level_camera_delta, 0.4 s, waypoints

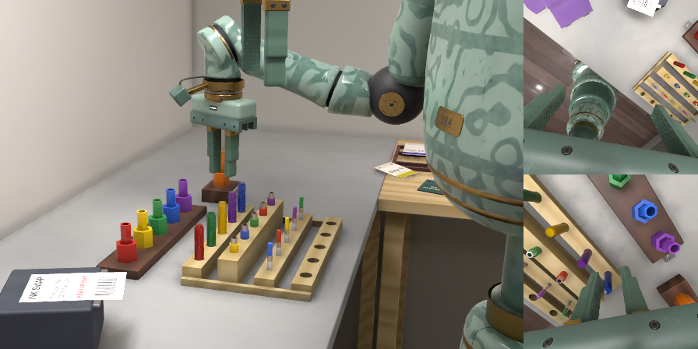R -61 326 1180, -1 100 1, -76 -1 65, 25. L 2 99 768, 0 100 0, -21 0 98, 110. Base. Camera 1238, 0 28 96, 100 -2 0

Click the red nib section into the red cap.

R562521455499494499500 L500500500500500500500 B500500500
